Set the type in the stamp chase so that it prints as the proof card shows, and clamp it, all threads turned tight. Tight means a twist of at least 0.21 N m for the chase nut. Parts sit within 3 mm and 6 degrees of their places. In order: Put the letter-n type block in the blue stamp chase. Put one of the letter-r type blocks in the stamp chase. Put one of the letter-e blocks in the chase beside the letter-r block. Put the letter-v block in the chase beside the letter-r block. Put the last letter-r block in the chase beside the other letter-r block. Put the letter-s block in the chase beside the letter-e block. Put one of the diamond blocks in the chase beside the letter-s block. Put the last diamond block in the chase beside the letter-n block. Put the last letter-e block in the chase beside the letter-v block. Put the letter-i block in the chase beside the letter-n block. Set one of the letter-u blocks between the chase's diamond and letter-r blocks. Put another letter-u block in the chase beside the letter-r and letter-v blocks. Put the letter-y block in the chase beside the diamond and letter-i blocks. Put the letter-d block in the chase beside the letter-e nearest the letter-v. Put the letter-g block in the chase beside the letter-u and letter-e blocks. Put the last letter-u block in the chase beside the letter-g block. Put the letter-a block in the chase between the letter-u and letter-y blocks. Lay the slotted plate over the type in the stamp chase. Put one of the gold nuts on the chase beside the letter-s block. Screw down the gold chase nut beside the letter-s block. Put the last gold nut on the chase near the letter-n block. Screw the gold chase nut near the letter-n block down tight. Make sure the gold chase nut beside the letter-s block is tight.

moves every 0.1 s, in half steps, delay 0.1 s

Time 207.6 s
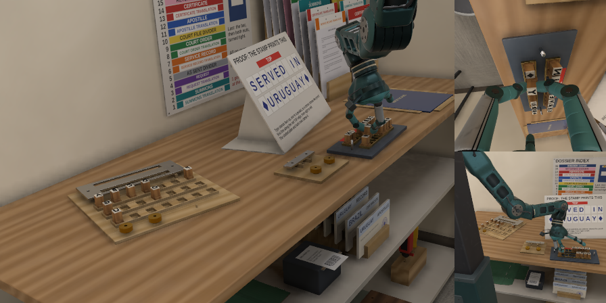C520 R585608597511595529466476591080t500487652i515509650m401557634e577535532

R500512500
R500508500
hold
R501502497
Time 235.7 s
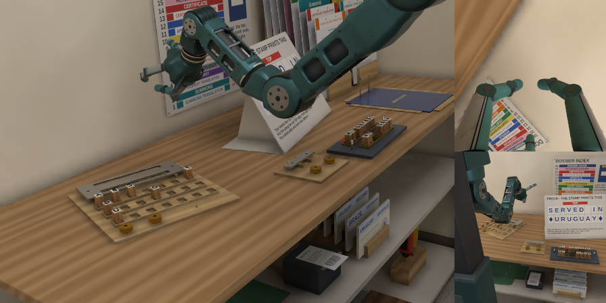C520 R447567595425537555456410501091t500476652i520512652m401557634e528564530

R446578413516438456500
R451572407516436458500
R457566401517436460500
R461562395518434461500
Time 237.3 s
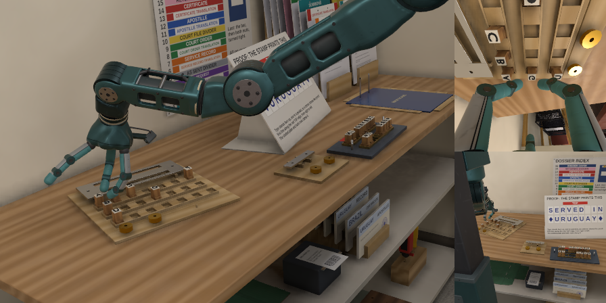C520 R426606519474595483509485402091t500476652i520512652m401557634e507553502

R501500502
hold
hold
R500508500
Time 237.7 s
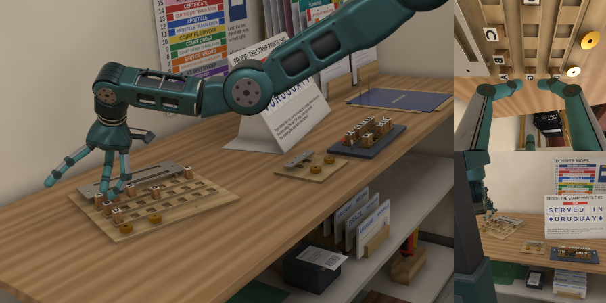C520 R426606519475595483510484402091t500476652i520512652m401557634e507552501

R500518500500502500500
R501526502
R499528503
R500526500
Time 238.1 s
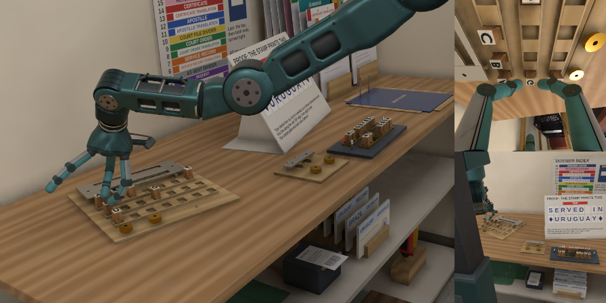C520 R426610519475595483509484402091t500476652i520512652m401557634e507552501

R500520500
R500512500
R500504500
R500502500
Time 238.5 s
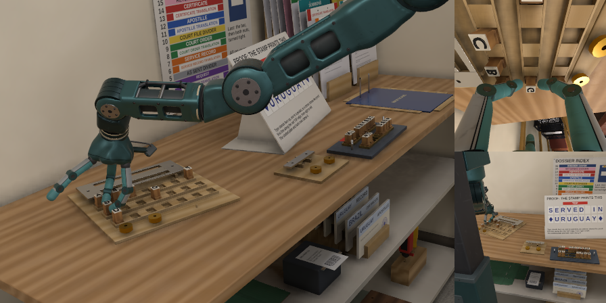C520 R426613519475595483509484402091t500476652i520512652m401557634e507552502

hold
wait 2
Rt500505500i497498500
Rt500507499i493496497
Rt500507499i493496497
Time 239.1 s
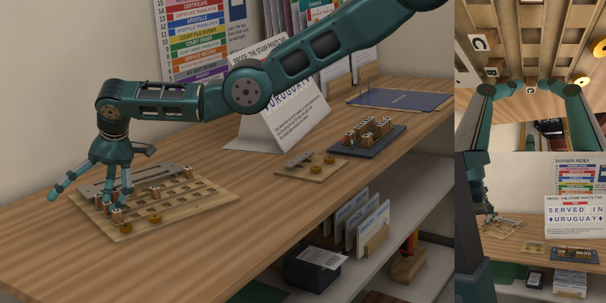C520 R426614519475595483509484402090t500477652i520511652m401557634e507552502

Rt500508498i493496497
Rt500508498i493496496
hold
Rt500507498
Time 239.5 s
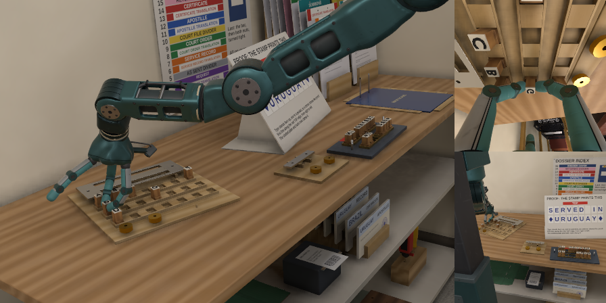C520 R426614519475595483509484402081t500485652i515509650m401557634e507552502

Rt500508498
hold
hold
hold
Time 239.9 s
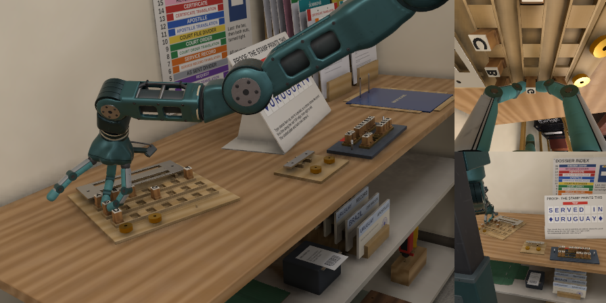C520 R426614519475595483509485402081t500486653i515509650m401557634e507552502

hold
hold
hold
R501500497
hold
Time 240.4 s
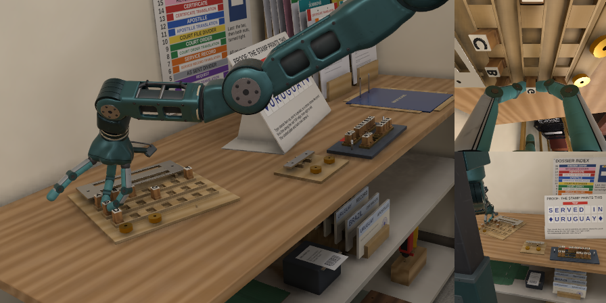C520 R426614519475595483509485402081t500486653i515509650m401557634e507552502

hold
hold
R502470499
R500444500498504501500
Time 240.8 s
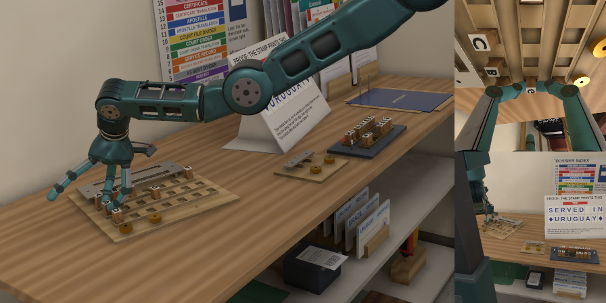C520 R426613519475595483509485402081t500486653i515509650m401557634e507553501

R497438503492528501500
R495452508485554499500
R495464515482568496500
R497472520478574498500
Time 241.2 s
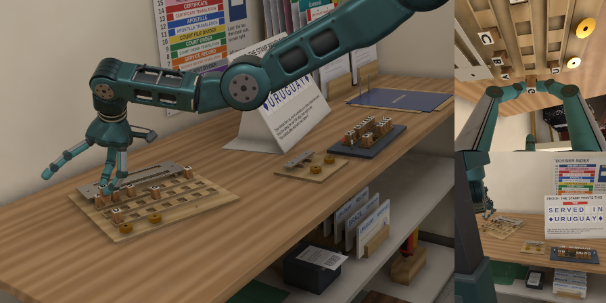C520 R425603519471594483490479403081t500486652i516509650m401557634e505549502

R501480525477576500500
R505484530475576503500
R506488534474576503500
R506492538472576504500
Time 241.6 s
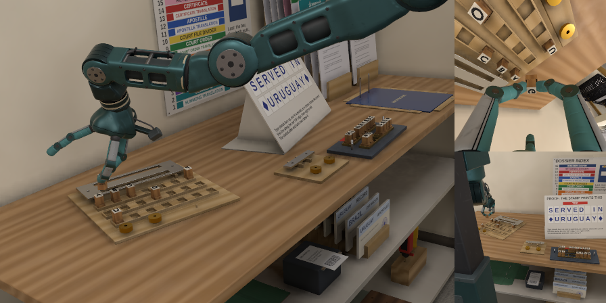C520 R425598524462591486442464426080t500487652i515509650m401557634e502539506

R506496540470574505500
R509500541468572506500
R512500544466572506500
R515500546466572506500
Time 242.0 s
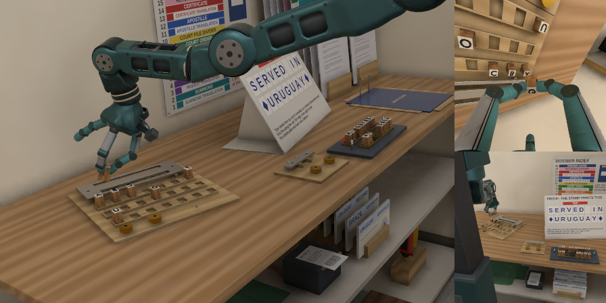C520 R426597533451587490417451475080t500487652i515509650m401557634e503537514

R518502549464570507500
R521502550462570506500
R528502552462570506500
R534500551461570504500
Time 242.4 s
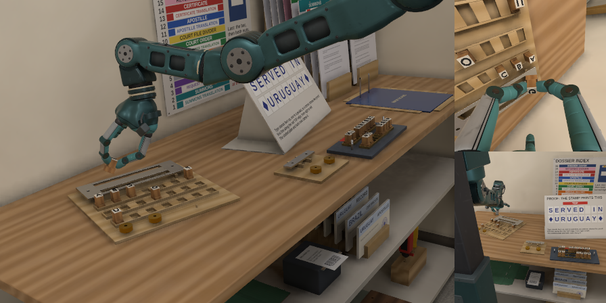C520 R430597543443582496421447532080t500487652i515509650m401557634e509543523

R540500551461568504500
R546500553458568503500
R552502553458568503500
R559502555458568501500
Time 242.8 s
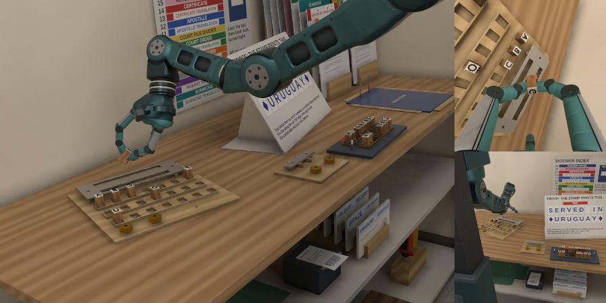C520 R439597555441580503457464583080t500488652i515509650m401557634e522556532

R567502554460568500500
R573502552459568498500
R580502549460568496500
R587502551460570496500
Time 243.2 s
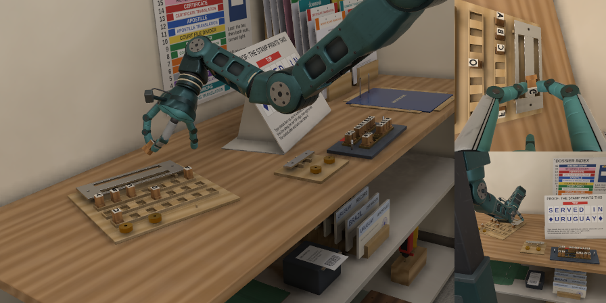C520 R452597564443582508497488599079t500488652i516509650m401557634e532564534

R593500549461570493500
R600502546460570491500
R605500542462570491500
R609502540464572490500
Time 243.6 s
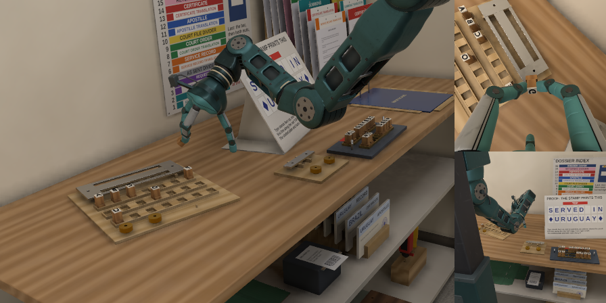C520 R472598574451587511546515588080t500488652i516509650m401557634e546574535

R612500537465572487500
R616502536465570487500
R620502534467570487500
R623502531468572484500
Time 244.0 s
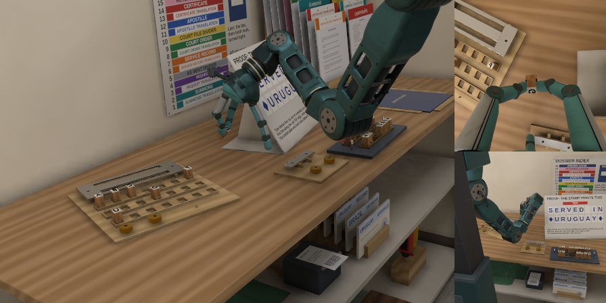C520 R496598582463592510583528547081t500487652i516509650m401557634e558580533

R624500530470572481500
R626500530470572481500
R626502530472572483500
R626502530474570482500
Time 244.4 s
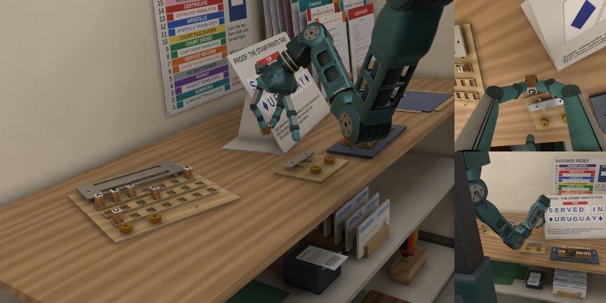C520 R526598588478598502597522486081t500487652i516509650m401557634e570583532

R625502532476568481500
R624500535476566481500
R624500539478564482500
R622502542481560484500
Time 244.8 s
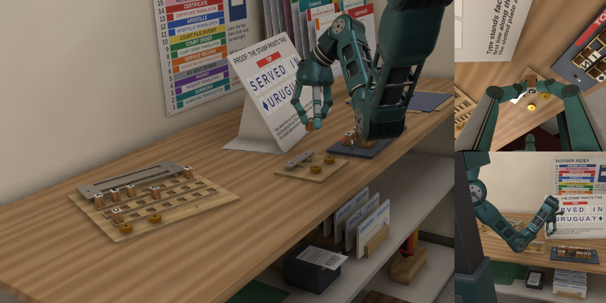C520 R549598593487599493583507444081t500487652i516509650m401557634e576582534

R623502548484556485500
R619504550486550486500
R608506549489542487500
R591512545492534490500
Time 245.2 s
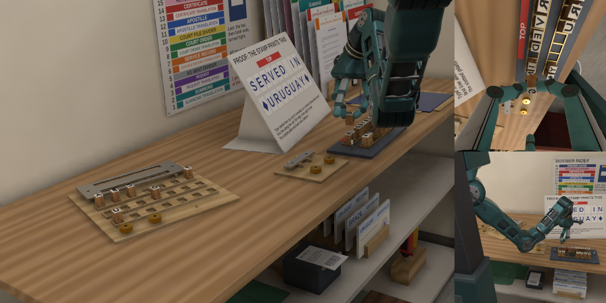C520 R575599601492598484553491416081t500487652i516509650m401557634e584578541

R566518535495524493500
R543524524498516494500
R522518513500508496500
hold
